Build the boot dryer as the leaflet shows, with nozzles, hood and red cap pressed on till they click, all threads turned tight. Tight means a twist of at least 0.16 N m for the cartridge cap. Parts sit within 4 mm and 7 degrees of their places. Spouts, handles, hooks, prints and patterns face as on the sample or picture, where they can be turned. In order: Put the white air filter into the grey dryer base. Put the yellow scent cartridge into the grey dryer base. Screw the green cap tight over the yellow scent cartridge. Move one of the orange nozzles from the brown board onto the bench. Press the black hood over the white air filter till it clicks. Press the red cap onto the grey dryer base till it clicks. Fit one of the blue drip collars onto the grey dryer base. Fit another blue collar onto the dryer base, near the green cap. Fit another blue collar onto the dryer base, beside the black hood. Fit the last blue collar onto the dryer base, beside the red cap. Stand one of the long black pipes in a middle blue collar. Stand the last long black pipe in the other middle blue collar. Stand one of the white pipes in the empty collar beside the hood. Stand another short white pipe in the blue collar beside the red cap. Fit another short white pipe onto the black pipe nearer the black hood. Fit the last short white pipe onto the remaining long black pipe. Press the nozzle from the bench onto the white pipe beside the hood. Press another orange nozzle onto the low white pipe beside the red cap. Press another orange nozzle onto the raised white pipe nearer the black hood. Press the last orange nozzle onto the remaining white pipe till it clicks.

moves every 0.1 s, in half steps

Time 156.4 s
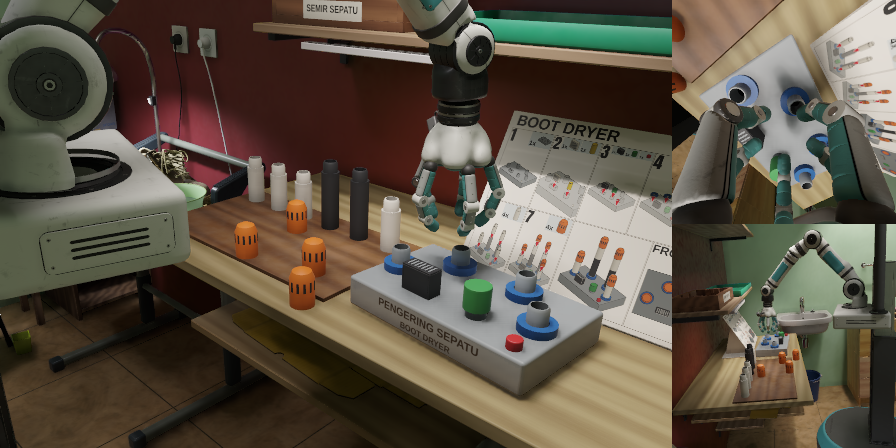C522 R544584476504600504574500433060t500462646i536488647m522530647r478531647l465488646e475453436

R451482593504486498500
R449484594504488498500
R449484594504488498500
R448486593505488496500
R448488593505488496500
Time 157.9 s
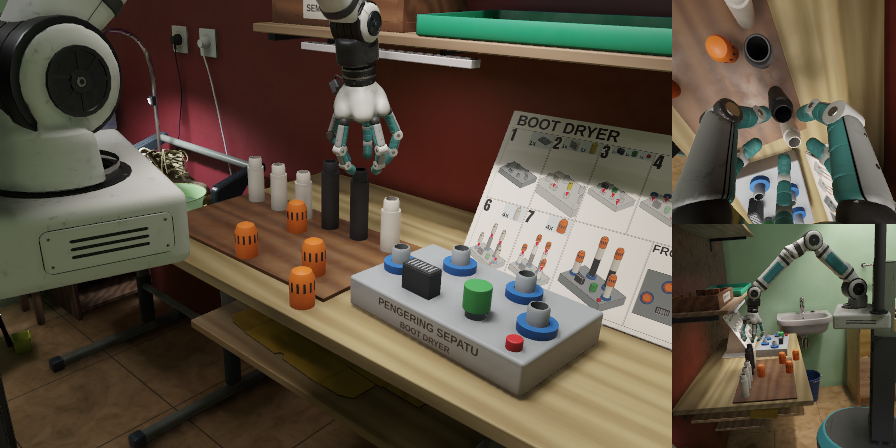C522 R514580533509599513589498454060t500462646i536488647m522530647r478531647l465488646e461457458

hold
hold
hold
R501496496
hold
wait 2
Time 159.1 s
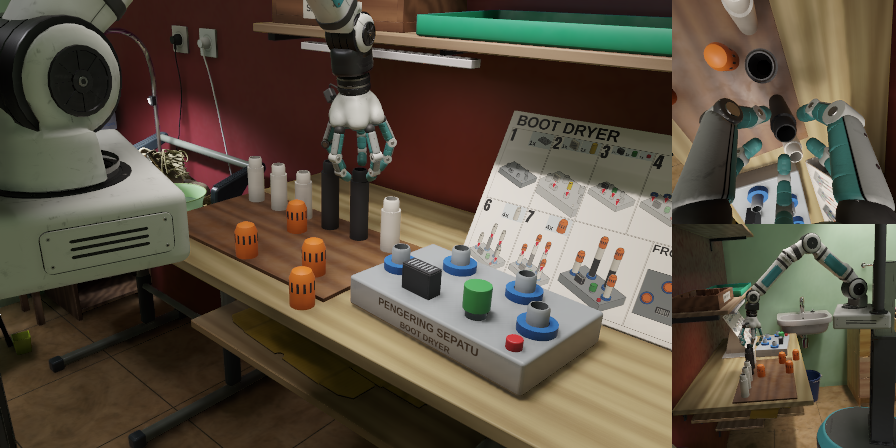C522 R511585538509599512590497457060t500462646i536488647m522530647r478531647l465488646e461460461

R498534506499496502500
R497532500
R498524499497498500500
R500512497
R500502497
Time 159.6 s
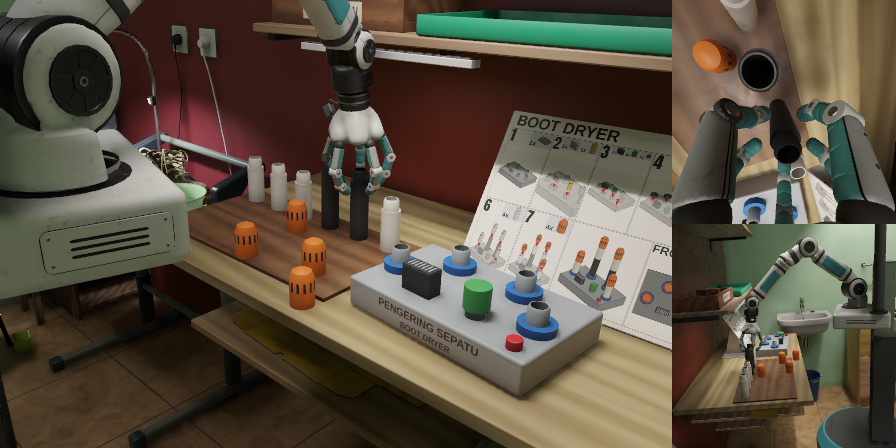C522 R511592539508599511591497458060t500462646i536488647m522530647r478531647l465488646e463465465

R500498497
hold
Rt500501500i498501500m499498500r501498500l501500500
R500500497t500504500i495502500m497496500r503495500l504501500
Rt500504500m497496500
Rt500504500i495502500m497496500r503495500l504502500
Rt500504500i495502500m497496500r503495500l504502500
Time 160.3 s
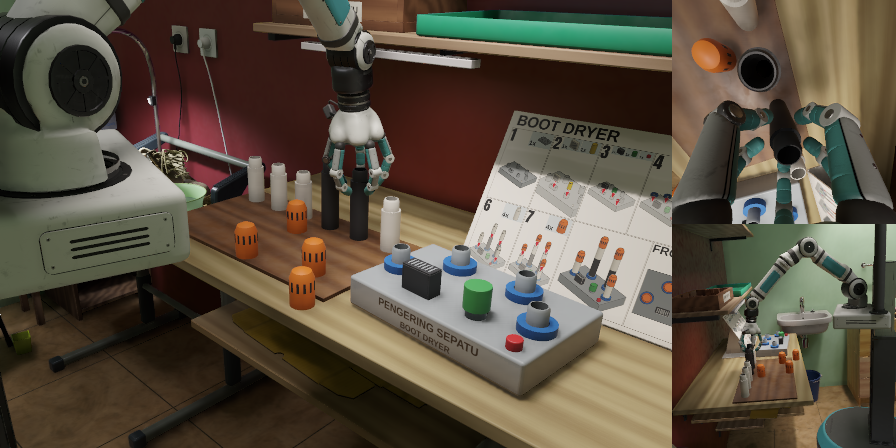C522 R511592539508599511591497458050t500466646i531490647m519526647r481526647l468490646e463465465

Rt500504500i495501500m497496500r504495500l504501500
Rt500504500i495501500m497496500r504495500l504501500
Rt500504500i495501500m497496500r504495500l504501500
Rt500504500i495502500m497496500r504495500l504501500
Rt500504500i495502500m497496500r504495499l504501500
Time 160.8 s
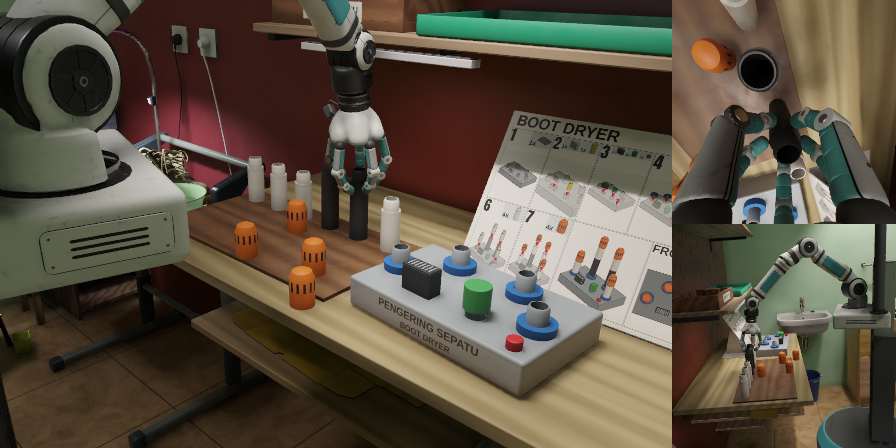C522 R511592539508599511591497458035t500473646i525492647m515521647r486519648l474491646e463465465

R500496497t500504500i500501499m496495499r501499499l504501500
R500486497t500499500m499499499l504502500
R500478497t500503499i494502498m497496498r504495498l503501499
R500482497t500509496i486504494m492490494r509488493l511504494
Rt500514493i479506490m488484490r513483489l517506490
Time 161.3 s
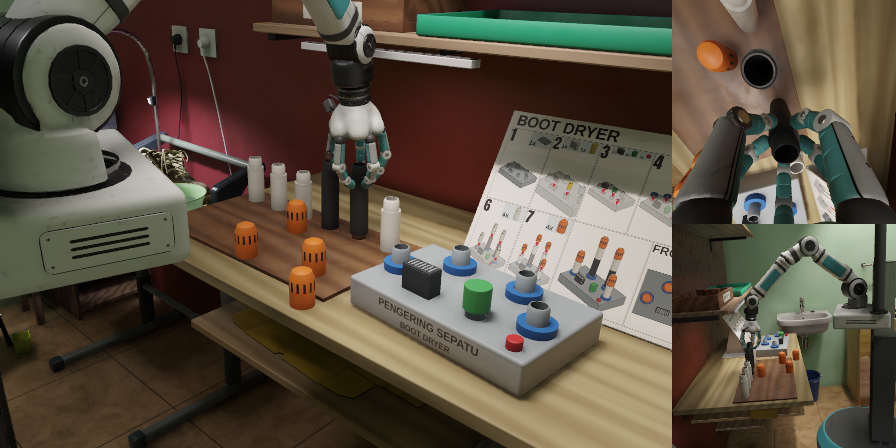C522 R511589538508599511591497458032t500474647i524492647m514519647r486518647l477492647e463463464

R498496499t500511495i483505492m491487492r511486491l514505492
Rl514504493
hold
hold
R503492480500502503500
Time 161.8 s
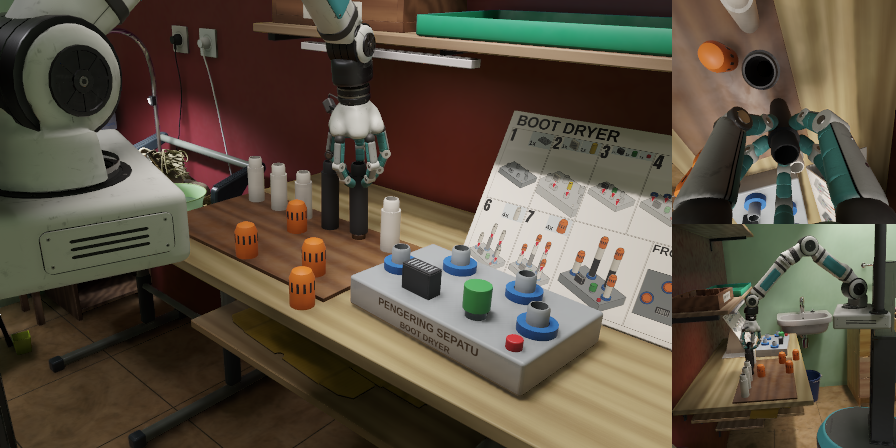C522 R511589538508599511591497458031t500475646i523492647m513518646r487518647l477493646e462463464

R506484459500506503500
R512472434499510504500
R516466415496512505500
R528462406496512505500
R538460406498512503500t500511495i484506492m490487492r510485491l515503492
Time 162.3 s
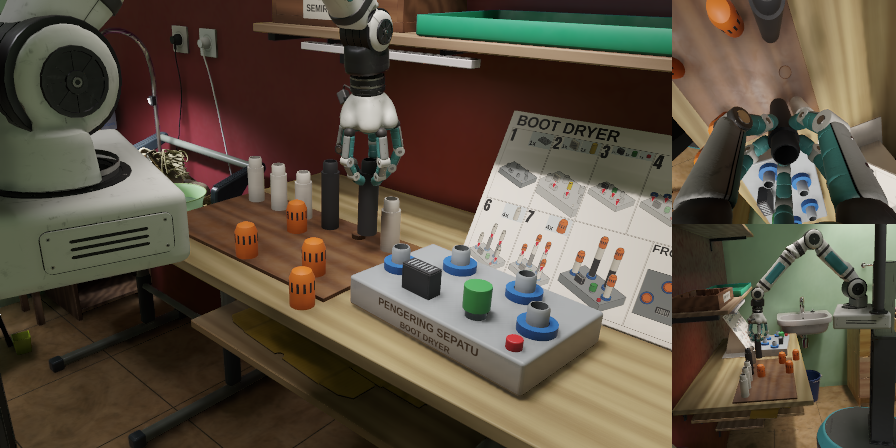C522 R517581519505599509587500450031t500475646i523492647m513518646r487518647l477493646e463455454

R550460410499514502500t500512494i483506491m490486491r511484490l516504491
R556462415499514502500t500513494i482506491m489485491r512483490l517504491
R564464418498512499500t500514493i481506490m489484490r513483489l518505490
R565466419498512499500
R567466420498512499500t500512494i484505492m491487492r511486491l515504492
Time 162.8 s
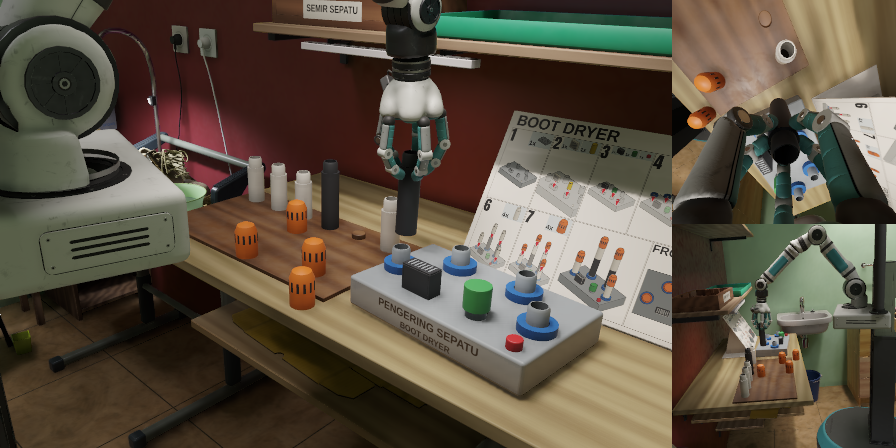C522 R531573499506600508581500441030t500475646i523492646m513518646r487518647l477492646e465449441

R569468422498514499500i483505492m490486492r511485491l516504492
R570474423500512497500
R567482428500512497500
R549496444498510499500
R533506462498506499500t500513494i482506491m490485491r512484490l517505491
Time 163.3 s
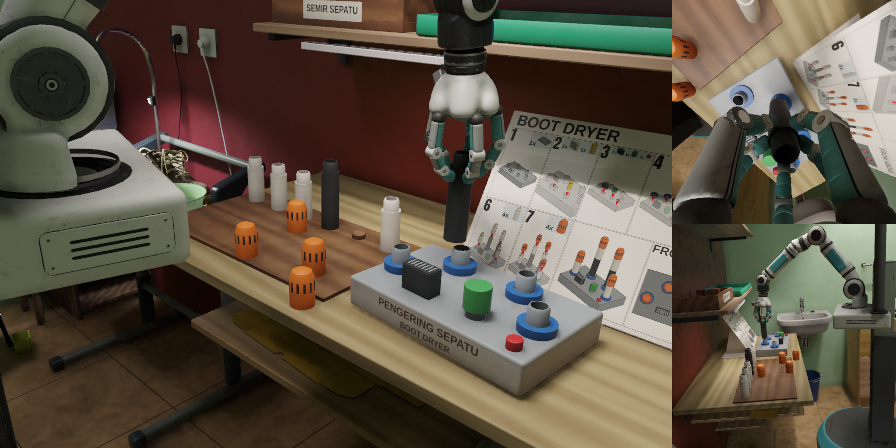C522 R549568479507600506573499432030t500475646i523492647m513518647r487518647l477492646e470449434

R516506482
R503502492
Rl517504491
hold
R498500499
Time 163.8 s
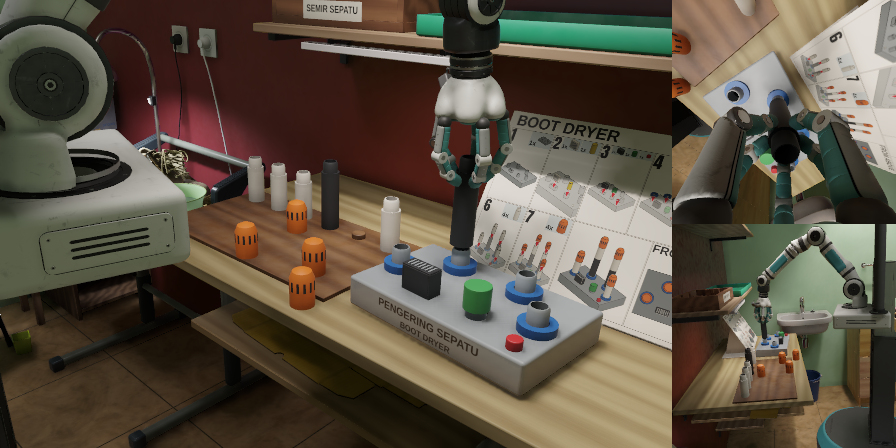C522 R551569478508599506573498432030t500475646i523492647m513518647r487518647l477492646e471450433

R498508499501500498500
R498516499501500496500
R498526499
R498530499
R498530499
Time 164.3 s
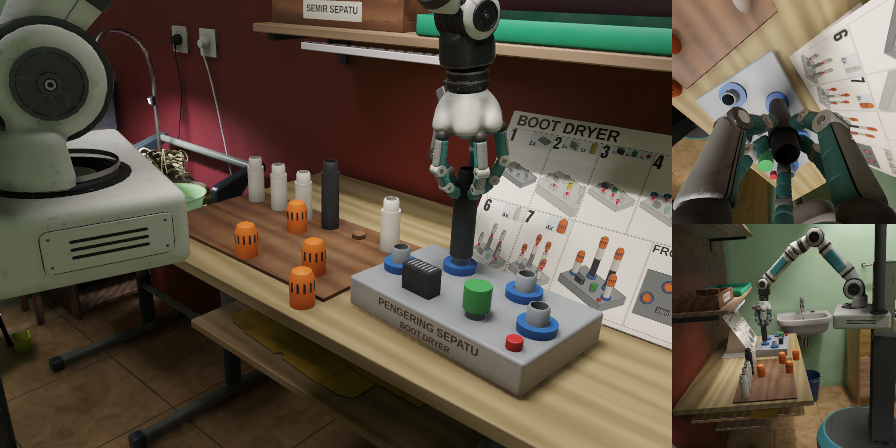C522 R551574478510599506573497432030t500475646i523492647m513518647r487518647l477492646e472451434

R498528499t500515493i479506489m488484489r512482488l519505490
R500520497t500516492m487483488r513481487l520505489
hold
Rr513482488
hold
Rt500512494i484505492m491487492r510486491l515504492
R498500499t500504499i494502498m497496498r503495498l505501498
R498498499t500499500i501500500m500501500r499500500l499500500
hold
Rt500499500m500500499r500500499
